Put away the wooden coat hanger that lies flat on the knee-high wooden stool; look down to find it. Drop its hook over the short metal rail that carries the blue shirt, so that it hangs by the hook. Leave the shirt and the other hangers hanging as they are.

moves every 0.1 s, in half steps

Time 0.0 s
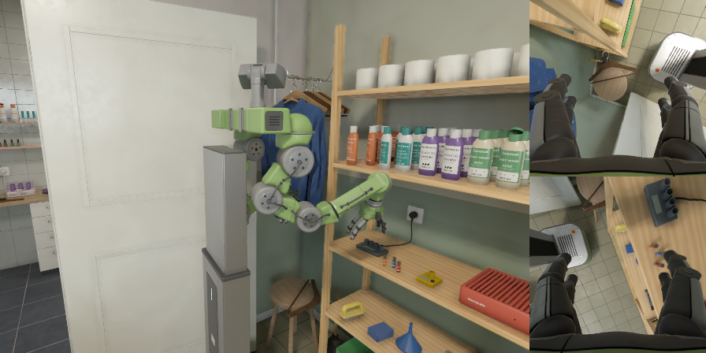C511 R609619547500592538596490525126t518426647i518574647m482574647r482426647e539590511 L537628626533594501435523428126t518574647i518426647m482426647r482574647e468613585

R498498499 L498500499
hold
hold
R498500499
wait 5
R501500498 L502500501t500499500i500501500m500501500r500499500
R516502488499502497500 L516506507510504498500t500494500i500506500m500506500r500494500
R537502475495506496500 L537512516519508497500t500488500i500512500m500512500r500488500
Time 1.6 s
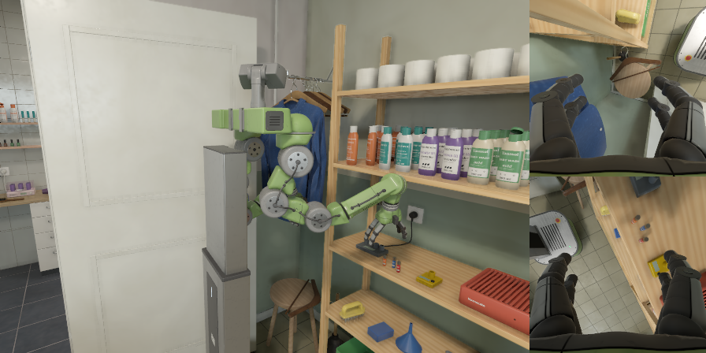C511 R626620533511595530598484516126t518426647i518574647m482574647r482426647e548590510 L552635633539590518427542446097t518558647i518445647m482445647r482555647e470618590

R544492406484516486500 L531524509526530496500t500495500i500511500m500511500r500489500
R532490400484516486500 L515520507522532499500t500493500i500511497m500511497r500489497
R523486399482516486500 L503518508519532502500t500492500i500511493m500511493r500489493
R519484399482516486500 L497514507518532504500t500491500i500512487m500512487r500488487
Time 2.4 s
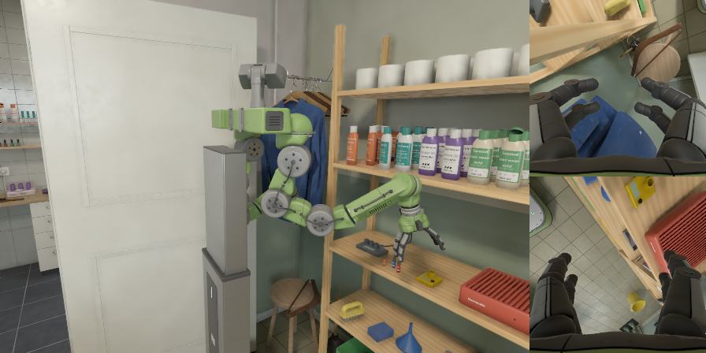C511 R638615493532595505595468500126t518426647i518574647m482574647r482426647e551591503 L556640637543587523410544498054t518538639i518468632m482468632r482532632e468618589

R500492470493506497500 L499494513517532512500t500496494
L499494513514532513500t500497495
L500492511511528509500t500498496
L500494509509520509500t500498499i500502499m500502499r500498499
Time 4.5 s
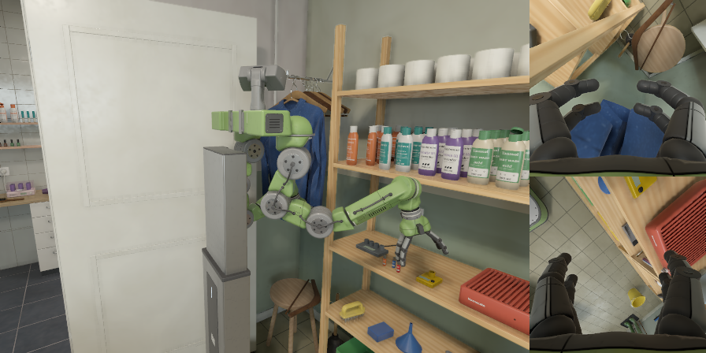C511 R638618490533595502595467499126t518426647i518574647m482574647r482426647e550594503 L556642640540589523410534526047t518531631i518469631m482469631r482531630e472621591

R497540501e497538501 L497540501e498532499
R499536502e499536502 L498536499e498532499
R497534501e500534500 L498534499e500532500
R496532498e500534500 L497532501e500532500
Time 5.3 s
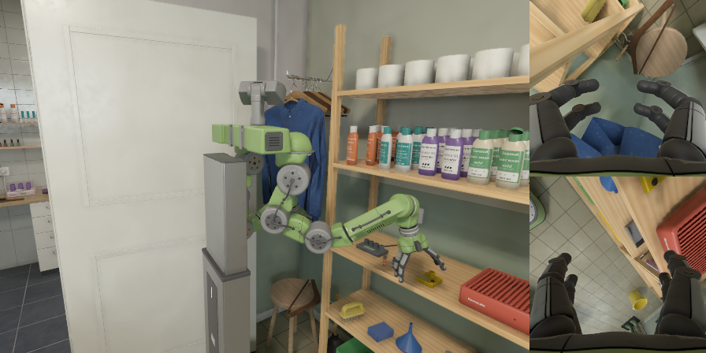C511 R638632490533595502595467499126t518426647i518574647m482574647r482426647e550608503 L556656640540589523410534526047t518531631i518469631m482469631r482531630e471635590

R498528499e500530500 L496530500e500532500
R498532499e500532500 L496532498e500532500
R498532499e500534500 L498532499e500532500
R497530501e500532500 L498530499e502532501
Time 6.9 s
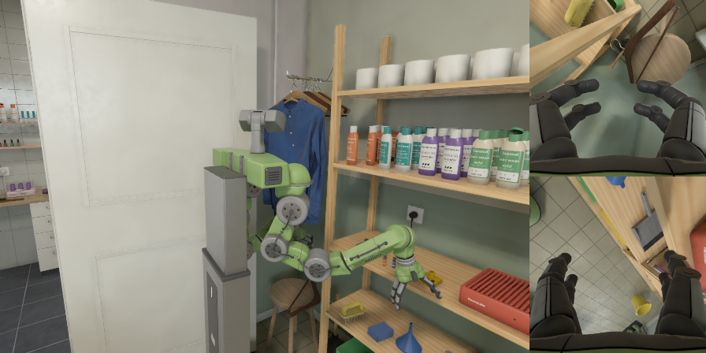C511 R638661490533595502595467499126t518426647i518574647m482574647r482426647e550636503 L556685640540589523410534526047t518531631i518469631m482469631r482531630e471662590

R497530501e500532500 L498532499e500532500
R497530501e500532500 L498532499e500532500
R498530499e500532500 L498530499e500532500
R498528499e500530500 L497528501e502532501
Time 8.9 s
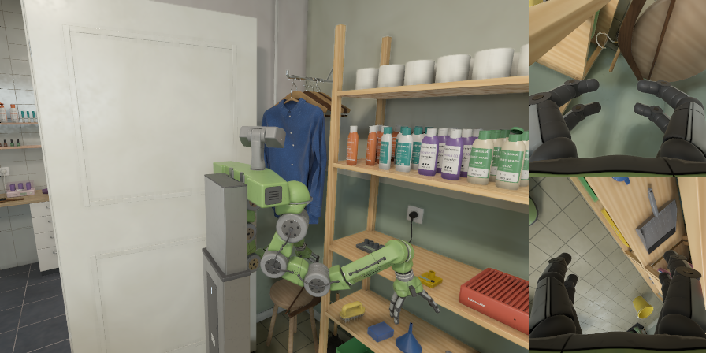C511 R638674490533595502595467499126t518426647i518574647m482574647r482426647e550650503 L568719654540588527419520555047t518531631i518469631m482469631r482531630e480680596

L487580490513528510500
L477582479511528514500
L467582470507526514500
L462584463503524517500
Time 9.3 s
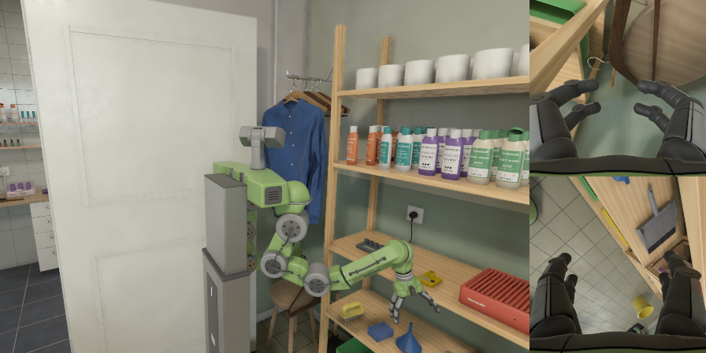C511 R638674490533595502595467499126t518426647i518574647m482574647r482426647e550650503 L563737650536590525430509571047t518531631i518469631m482469631r482531630e476680593

L463582459498520519500
L467578461495518520500
L475568467494514519500
L483554475493510516500
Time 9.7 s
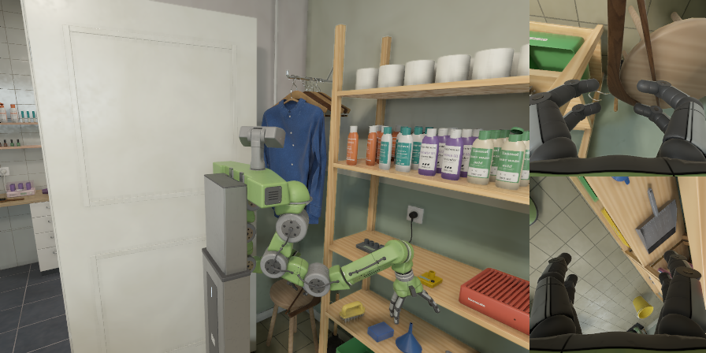C511 R638674490533595502595467499126t518426647i518574647m482574647r482426647e550650503 L557753642526595518438502579047t518531631i518469631m482469631r482531630e475681592

L492530488
hold
L498500499500502500500
hold
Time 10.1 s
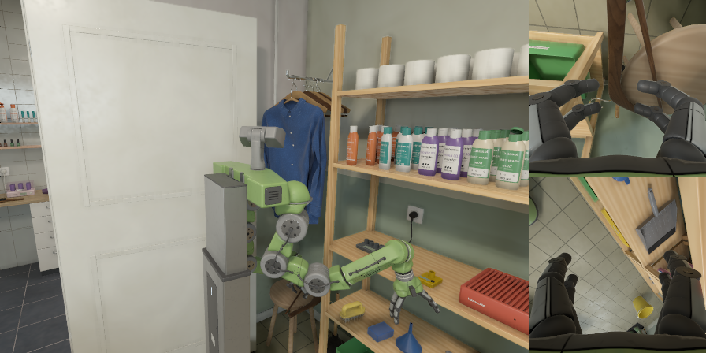C511 R638674490533595502595467499126t518426647i518574647m482574647r482426647e550650503 L556755641524596516440502580047t518531631i518469631m482469631r482531630e476681593

L498500499500500500500
hold
hold
L504518500494500508500
L510538502488502517500
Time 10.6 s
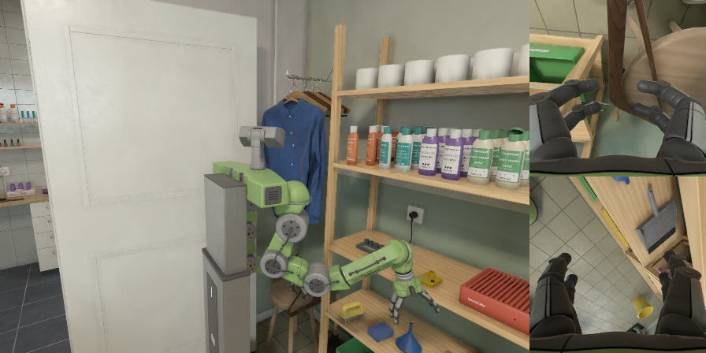C511 R637674490533594502595467499126t518426647i518574647m482574647r482426647e550650503 L557758640520597513440501580047t518531631i518469631m482469631r482531630e477681594

L516552503486504522500
L516558503485504524500
L514558502486502522500
L511554500487502518500
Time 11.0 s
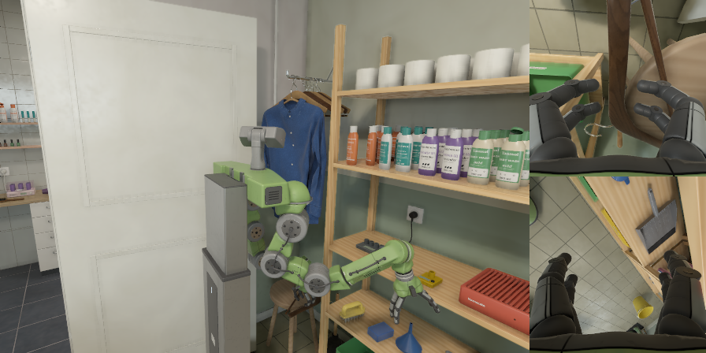C511 R638674490533595502595467499126t518426647i518574647m482574647r482426647e550650503 L560771641504600502441500581047t518531631i518469631m482469631r482531630e493680603

L504546500492502512500
L502540501
L498532499
L498522499500500500500
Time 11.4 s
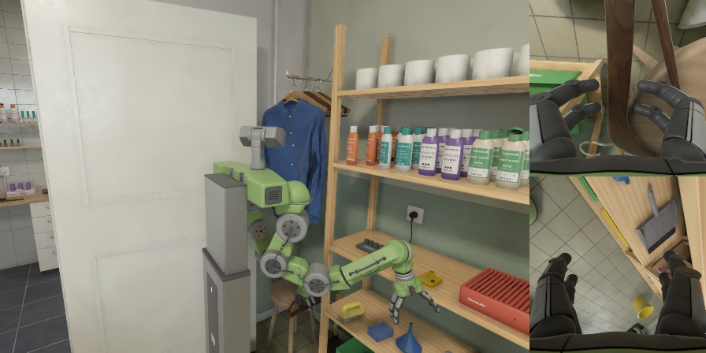C511 R638674490533595502595467499126t518426647i518574647m482574647r482426647e550650503 L560778641500600500442500582047t518531631i518469631m482469631r482531630e502678608

L498512499
hold
hold
hold
Lt500496500i500505500m500505500r500495500
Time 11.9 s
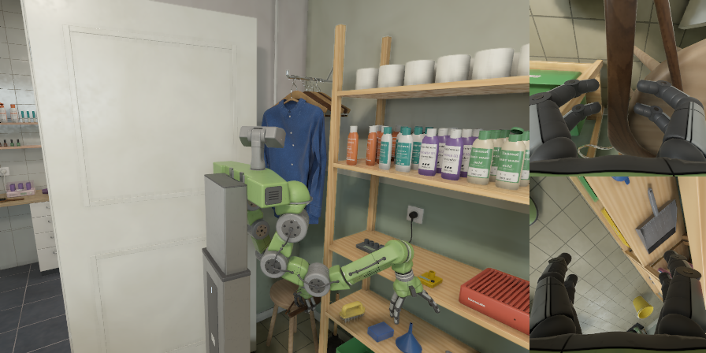C511 R638674490533595502595467499126t518426647i518574647m482574647r482426647e550650503 L560780641500600500442500581047t518531631i518469631m482469631r482531630e503678608

hold
Lt500495500i500505500m500505500r500495500
Lt500495500i500505500m500505500r500495500
Li500505500m500505500r500495500
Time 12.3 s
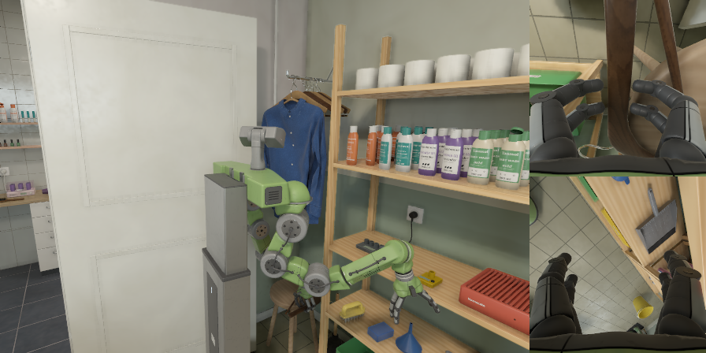C511 R638674490533595502595467499126t518426647i518574647m482574647r482426647e550650503 L560780641500600500442500581034t518525631i518475630m482475630r482525630e503678608

Li500505500m500505500r500495500
Lt500498500i500505500m500505500r500495500
Lt500498500i500505500m500505500r500495500
Lt500497500i500505500m500502500r500500501
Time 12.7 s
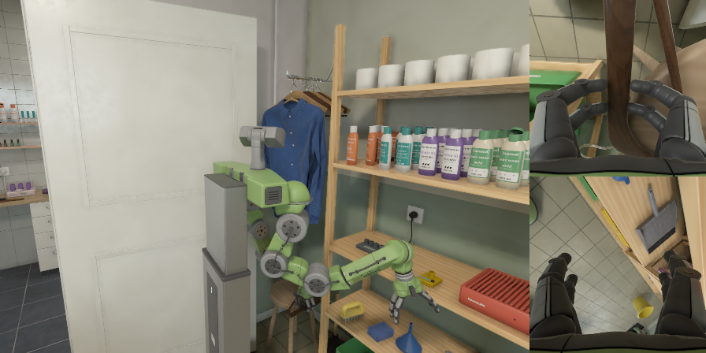C511 R638674490533595502595467499126t518426647i518574647m482574647r482426647e550650503 L560780641500600500442500581028t518523631i518479631m482479631r482522631e503678608

Lt500496500i500500499m500500499r500500499
Lt500501499i500501499m500501499r500499499
Lt500493496i500512494m500512495r500487494
Lt500486492i500523487m500523488r500477488
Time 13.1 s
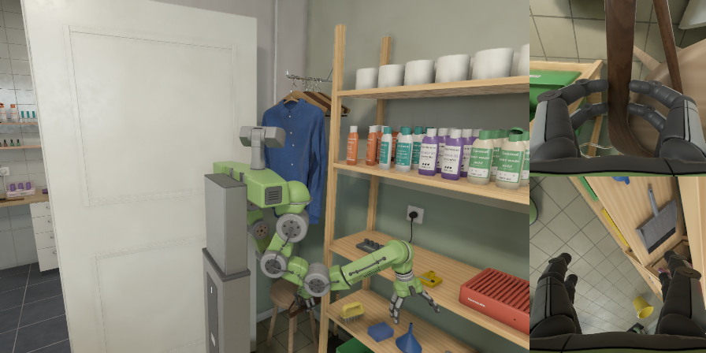C511 R638674490533595502595467499126t518426647i518574647m482574647r482426647e550650503 L560780641500600500442500581025t518521630i518480630m482480630r482522630e503678608

Lt500481489i500529480m500529480r500470480
L496490505m500529480
L488474512500502504500t500487494i500518490m500521487r500479488
L477458522504508511500t500490497i500514495m500517492r500483493
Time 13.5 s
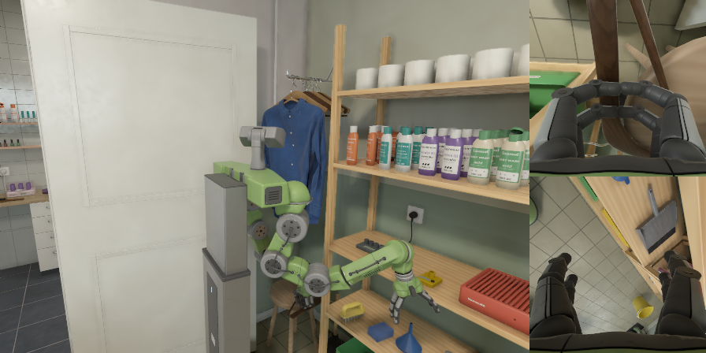C511 R638674490533595502595467499126t518426647i518574647m482574647r482426647e550650503 L559776642498600500443498582000t518509625i518497623m482494624r482506624e501678608

L471460524505510513500t500504507i500496509m500497508r500503508
L480478515t500502506i500498507m500499506r500501506
Lt500498504i500499505m500501504r500499504
Lt500495501m500503501r500497501
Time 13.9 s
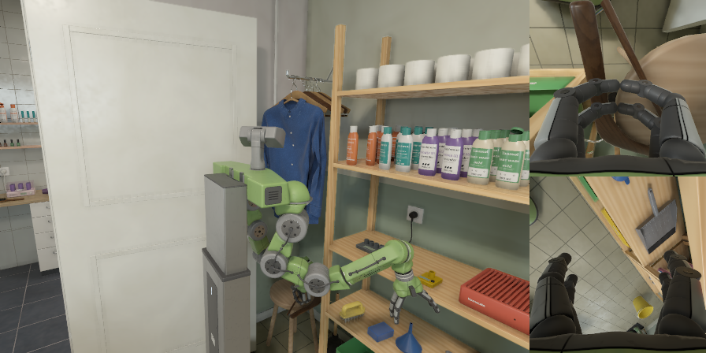C511 R638674490533595502595467499126t518426647i518574647m482574647r482426647e550650503 L555772645493600502446494584000t518509631i518495631m482493631r482507631e499678607

Lt500499500i500496500m500498500r500502500
Lt500507499i500490499m500492499r500508499
Lt500512499i500486499m500486499r500513499
Lt500516501i500483500m500483500r500517500
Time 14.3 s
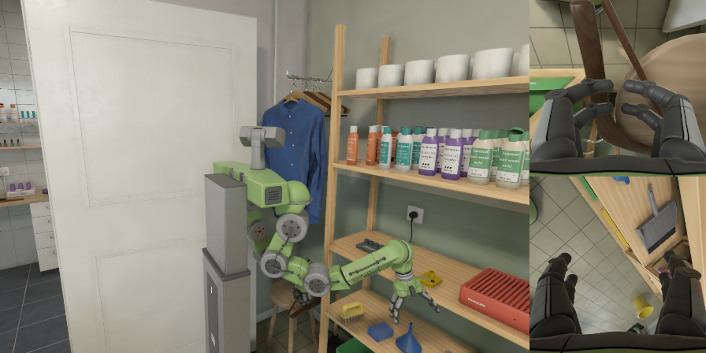C511 R638674490533595502595467499126t518426647i518574647m482574647r482426647e550650503 L555772645493600502446494584017t518517631i518484630m482484630r482516630e500678607

Lt500517500i500482500m500482500r500518500
Lt500512500
Li500492500r500508500
hold
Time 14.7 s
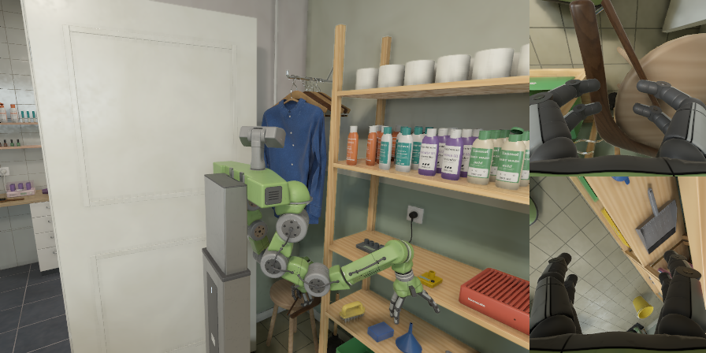C511 R638674490533595502595467499126t518426647i518574647m482574647r482426647e550650503 L555773645493600502446494584046t518531631i518469630m482469631r482531630e500678607

hold
L505502494499498497500
L518506484499492493500
L525510478498490490500
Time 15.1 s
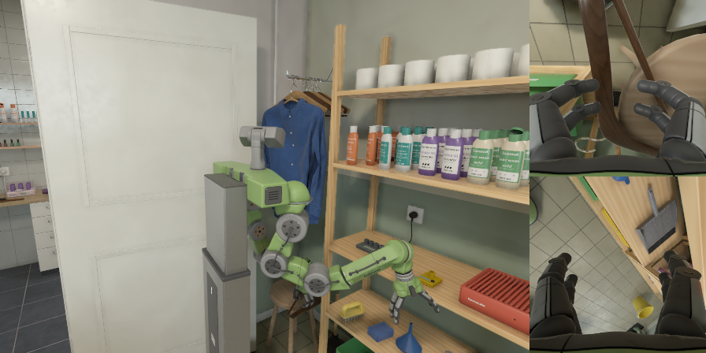C511 R638674490533595502595467499126t518426647i518574647m482574647r482426647e550650503 L558773643496600502443496582047t518532631i518469630m482469631r482531630e500678607

L529514476498490490500
L522520481497492492500
L510526492
L502528496
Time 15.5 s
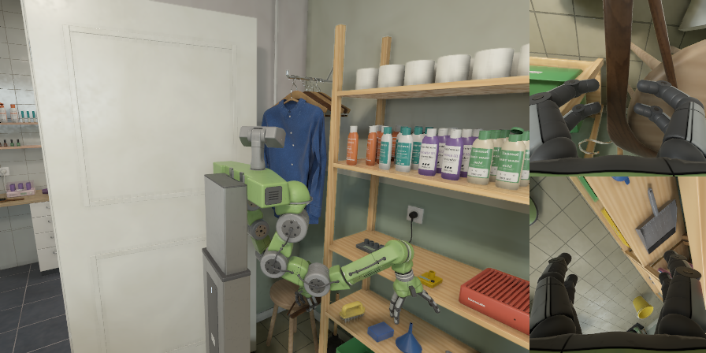C511 R638674490533595502595467499126t518426647i518574647m482574647r482426647e550650503 L562778640500600500439500580047t518532631i518469630m482469631r482531630e503678608

L501524498
L500514500
hold
hold
L497500501
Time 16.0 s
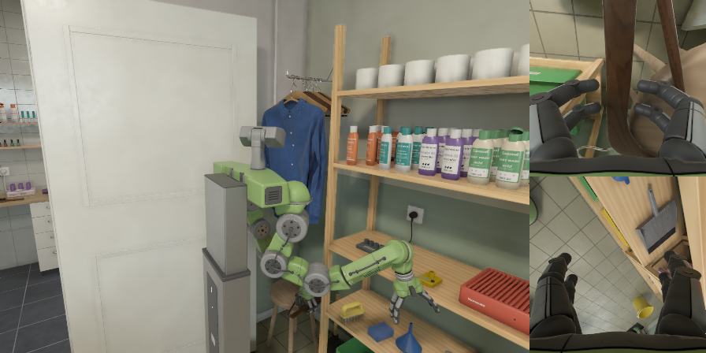C511 R638674490533595502595467499126t518426647i518574647m482574647r482426647e550650503 L562781640500600500440500580047t518532631i518469630m482469631r482531630e505677609

hold
hold
L500500500
L498504499i500501500m500501500r500499500
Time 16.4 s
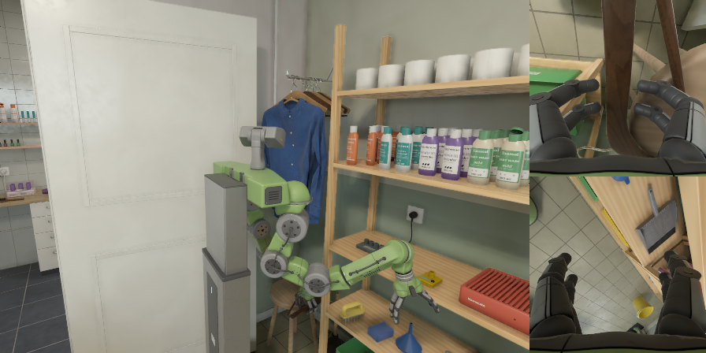C511 R638674490533595502595467499126t518426647i518574647m482574647r482426647e550650503 L562782640500600500440500580047t518532631i518469630m482469631r482531630e505677609

Lt500496500i500505500m500505500r500495500
hold
Li500505500m500505500r500495500
Lt500495500i500505500m500505500r500495500
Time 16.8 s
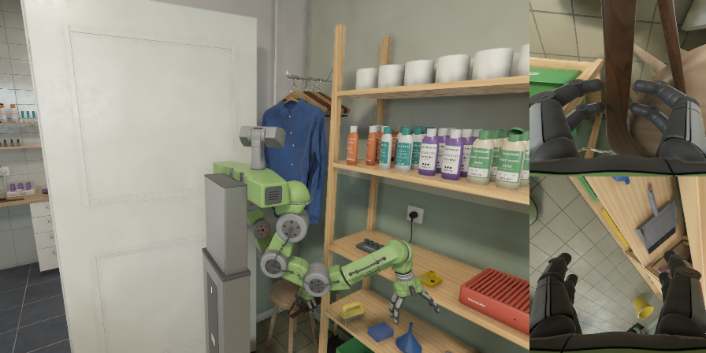C511 R638674490533595502595467499126t518426647i518574647m482574647r482426647e550650503 L562782640500600500440500580039t518528631i518473630m482473631r482527630e505677609

Li500505500m500505500r500495500
Li500505500m500505500r500495500
Lt500497500i500505500m500501500r500500501
Lt500501499i500502499m500502499r500498499
Lt500493495i500513493m500514493r500486493
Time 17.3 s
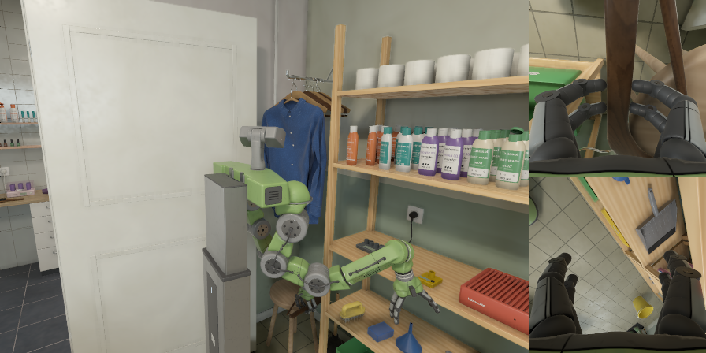C511 R638674490533595502595467499126t518426647i518574647m482574647r482426647e550650503 L562782640500600500440500580031t518524631i518478631m482477631r482524631e505677609

Lt500486492i500523486m500524486r500475486
Lt500482490i500528482m500528482r500470481
Li500526484m500527483r500471482
L500498500i500525485m500526484r500472483
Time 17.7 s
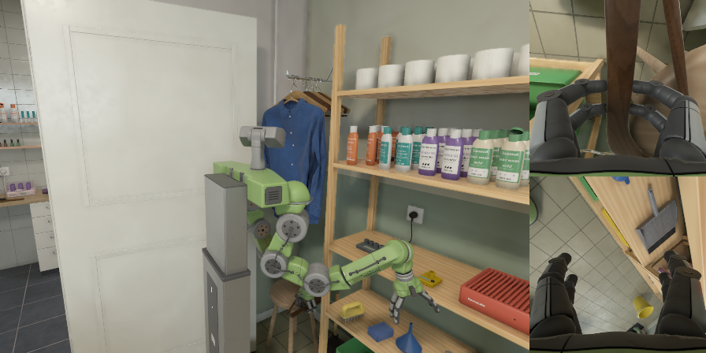C511 R638674490533595502595467499126t518426647i518574647m482574647r482426647e550650503 L562782640500600500440500580026t518522629i518480628m482480629r482522629e505677609

Lt500484492m500526485
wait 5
L499496502
hold
L498498499
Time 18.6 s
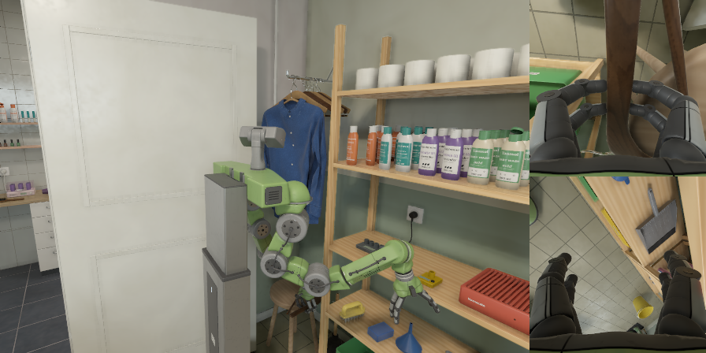C511 R638674490533595502595467499126t518426647i518574647m482574647r482426647e550650503 L562782640500600500440500580026t518522629i518480628m482480629r482522629e505677609

hold
L498498499
L496488505
L493474510501500503500
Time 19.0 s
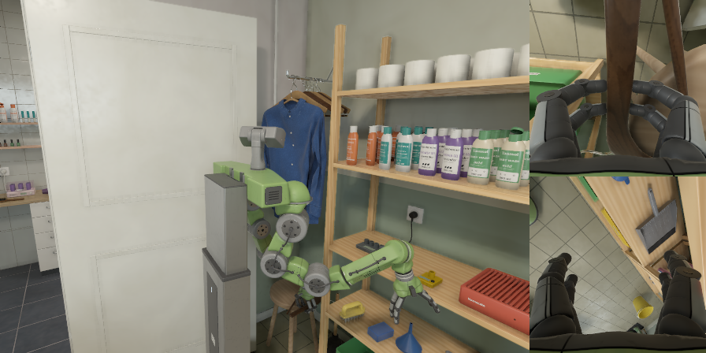C511 R638674490533595502595467499126t518426647i518574647m482574647r482426647e550650503 L562781640500600500440500580026t518522629i518480628m482480629r482522629e505677609

L486462518501504507500
L478454525504508511500
L465454528506512516500i500525487r500472482
L460458530509516519500
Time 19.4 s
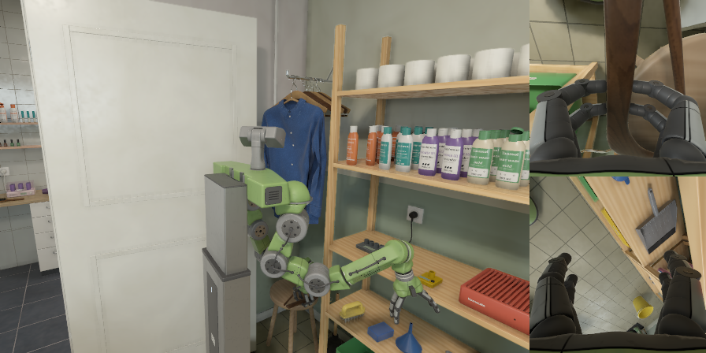C511 R638674490533595502595467499126t518426647i518574647m482574647r482426647e550650503 L557773645492600502444494583026t518522629i518481628m482480628r482522630e501678608

L456462529507518523500
L456464529509518524500
L462468527508516521500
L467474520507512519500
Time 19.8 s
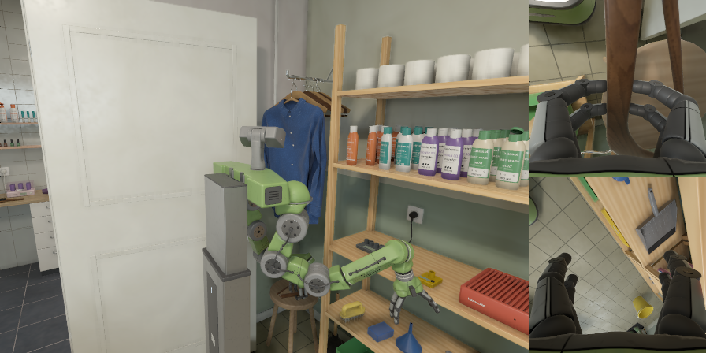C511 R638674490533595502595467499126t518426647i518574647m482574647r482426647e550650503 L548765651478597509457482588025t518522629i518481628m482480628r482522630e500678608

L479484513505508513500
L491492505
Li500524488m500525486r500471481
hold
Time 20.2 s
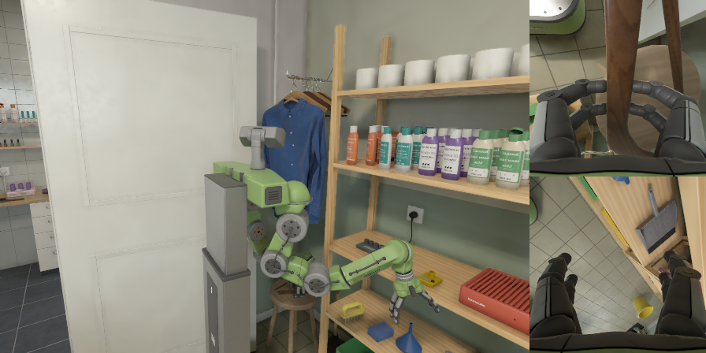C511 R638674490533595502595467499126t518426647i518574647m482574647r482426647e550650503 L545763652472595511461478589025t518522629i518481628m482480628r482522630e500678608

hold
hold
L491490511507504503500
L480480526513510510500
L470472537517516516500
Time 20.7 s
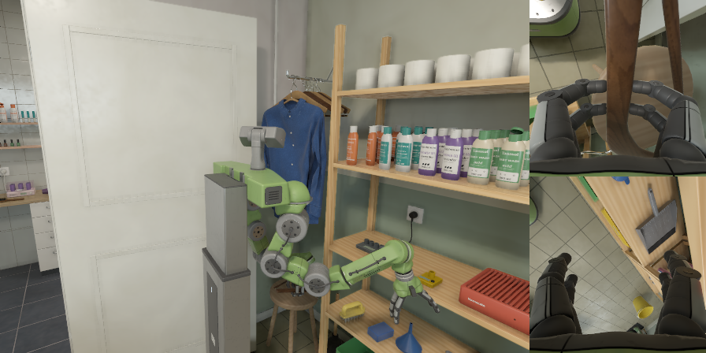C511 R638674490533595502595467499126t518426647i518574647m482574647r482426647e550650503 L543761655469594516465473590025t518522629i518481628m482480628r482522630e499678607

L465466544521518522500
L464462545522518525500
L464460545522518525500
L463458543522518525500
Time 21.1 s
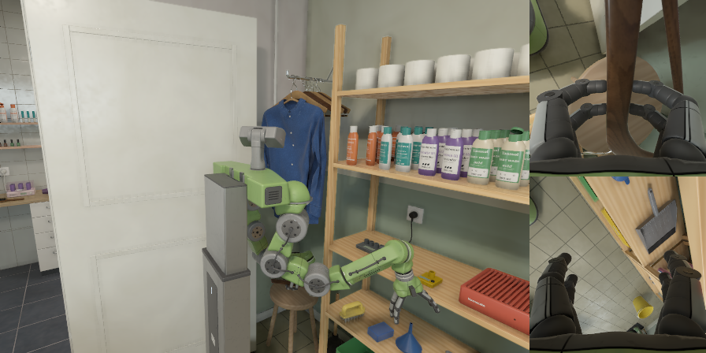C511 R638674490533595502595467499126t518426647i518574647m482574647r482426647e550650503 L535754665457584533483456588025t518522629i518481628m482480628r482522630e498678606

L462456540523518528500
L462456536520516529500t500483491i500524489r500472480
L463456534519516531500
L465456530519516531500
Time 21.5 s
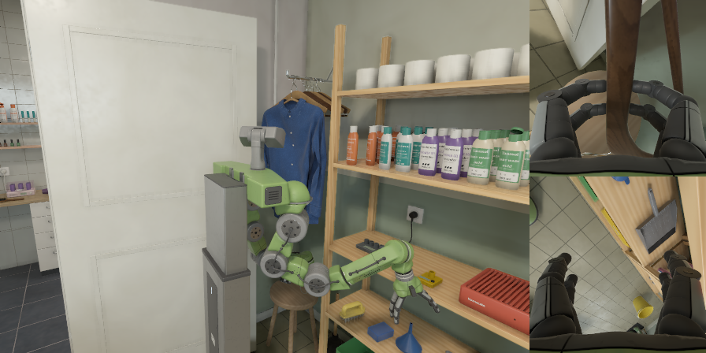C511 R638674490533595502595467499126t518426647i518574647m482574647r482426647e550650503 L527744673447568550504443582025t518522629i518481628m482480628r482521629e497678605

L464454526519514531500
L466452522517512532500
L466450518516512533500t500489497i500516491m500518492r500485496
L469448515514512533500i500514493r500484496
